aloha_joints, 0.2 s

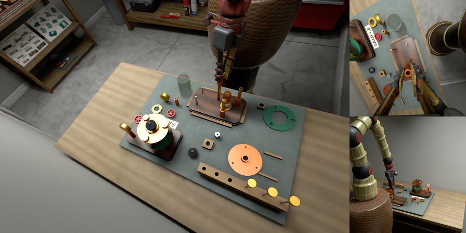R joints -25 -19 72 99 -10 20 -59, 401 159 194, 15 1 -99, -99 -5 -16, 18. Torso joints 411. Base. Camera 753 421 668, -22 -47 -85, -72 67 -19
[-0.443, -0.338, 1.262, 1.729, -0.170, 0.345, -1.024, 0.14, 0.411, 0.000, 0.000, 0.000]

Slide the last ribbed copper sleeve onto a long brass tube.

[-0.425, -0.288, 1.232, 1.706, -0.091, 0.385, -1.115, 0.08, 0.411, 0.000, 0.000, 0.000]
